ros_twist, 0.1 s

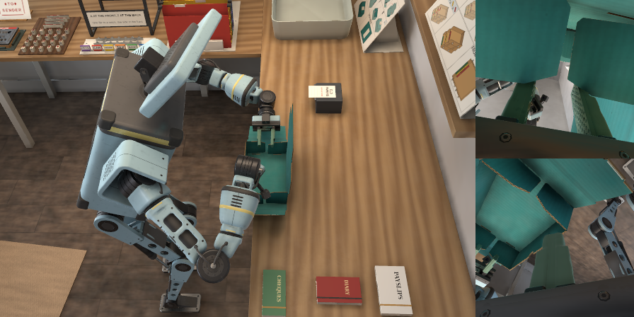R 387 -130 933, 2 38 -92, -64 -70 -30, 0. L 453 152 838, -8 -98 -19, 100 -9 2, 39. Base. Camera 414 -1178 2265, -4 66 -75, 100 -2 -7

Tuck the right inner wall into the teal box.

right_twist: {linear: {x: -0.026, y: -0.129, z: -0.026}, angular: {x: 0.18, y: -0.37, z: 0.56}}
right_gripper: {position: 0.001}
left_twist: {linear: {x: 0.000, y: 0.000, z: 0.000}, angular: {x: 0.00, y: 0.00, z: 0.00}}
left_gripper: {position: 0.040}
cmd_vel: {linear: {x: 0.000, y: 0.000}, angular: {z: 0.00}}
